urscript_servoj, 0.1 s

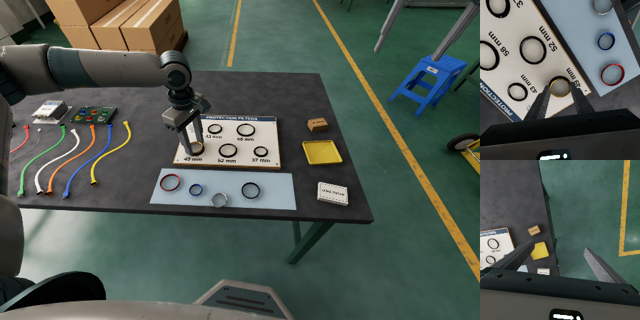R joints 114 30 -104 52 -73 101 -148, 749 -341 1096, 0 0 -100, -20 -98 0, 128. L joints 94 45 -102 111 90 -80 134, 566 231 833, 0 -1 -100, -93 36 0, 50. Torso joints 617. Camera 131 11 1336, 62 9 -78, 15 -99 0
servoj([1.9892, 0.5293, -1.8157, 0.9063, -1.2691, 1.7694, -2.5805]) # right
rq_move(0) # right
servoj([1.6463, 0.7892, -1.7809, 1.9347, 1.5666, -1.3992, 2.3460]) # left
rq_move(155) # left
set_torso([0.617])

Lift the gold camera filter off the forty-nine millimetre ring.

servoj([1.9885, 0.5318, -1.8158, 0.9117, -1.2695, 1.7669, -2.5773]) # right
servoj([1.6547, 0.7864, -1.7873, 1.9358, 1.5695, -1.4032, 2.9160]) # left
rq_move(164) # left
set_torso([0.619])
